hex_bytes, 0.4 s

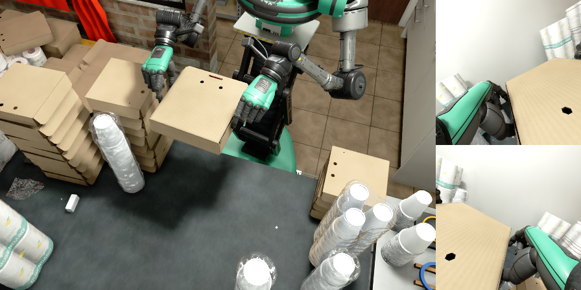R -164 745 675, 7 89 -45, -37 -39 -84, 33, tips 15 14 124, 15 79 125, 6 43 74, -10 40 66, -21 38 59. L 44 746 583, -38 89 -24, 38 39 84, 33, tips 15 -14 124, 15 -80 125, 6 -43 74, -10 -40 66, -21 -39 60. Base. Camera 1192, -1 83 55, 100 2 0

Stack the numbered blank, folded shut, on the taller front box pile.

800800800800800800AA9800800800800800800800800800800800800800800800800800800800800800A978008008008037F880F8008008008008008008008008007D57E37BC
